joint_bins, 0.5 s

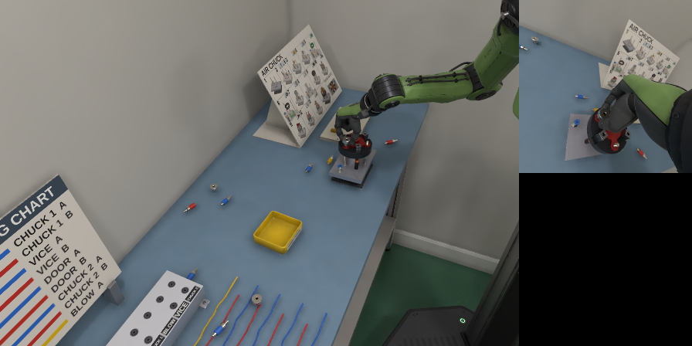R joints -16 36 124 -90 72, 371 -366 152, 2 1 -100, 56 -83 0, 9, tips 12 30 124, 18 63 125, 7 45 74, -10 41 67. Torso joints 891. Base. Camera 613 637 898, 2 -76 -65, -100 3 -7

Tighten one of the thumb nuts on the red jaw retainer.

128 128 128 128 128 46 125 116 130 128 140 130 128 128 128 128 128 128 128 128 128 128
